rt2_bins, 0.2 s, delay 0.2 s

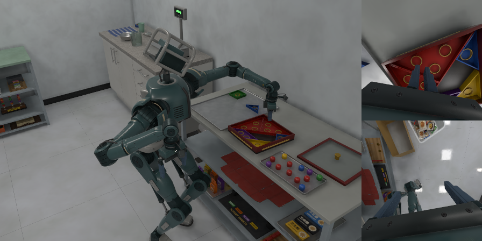R 298 -405 216, 0 -1 -100, -32 -95 1, 110. L 489 412 77, 1 0 -100, 38 -93 0, 12. Base. Camera 900 -1314 1118, -44 73 -52, 87 49 -5

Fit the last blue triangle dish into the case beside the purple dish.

0 128 128 128 128 128 128 0 103 156 127 128 128 167 228 128 128 128
